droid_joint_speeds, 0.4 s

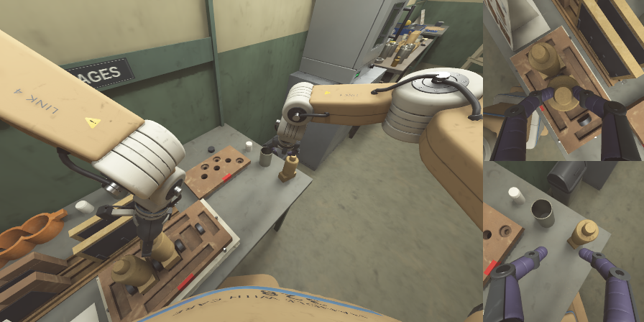R joints 97 14 -110 77 -70 -19 -97, 555 -210 228, 46 -16 -87, -34 -94 0, 46, tips 0 -32 146, 0 30 147. L joints 122 -1 -121 127 -67 24 37, 246 214 264, -8 41 -91, 99 17 -1, 22, tips 0 19 146, 0 -20 146. Torso joints 580. Base. Camera 98 -6 689, 67 -5 -74, -8 -100 0

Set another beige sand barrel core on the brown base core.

[-0.16, -0.13, -0.08, -0.98, 0.04, 0.37, -0.19, 0.64, 0.000, 0.000, 0.000, 0.000, 0.000, 0.000, 0.00, 0.00, 0.00, 0.00, 0.00, 0.00, 0.00, 0.94, 0.000, 0.000, 0.000, 0.000, 0.000, 0.000, 0.000, 0.000, 0.000, 0.000]
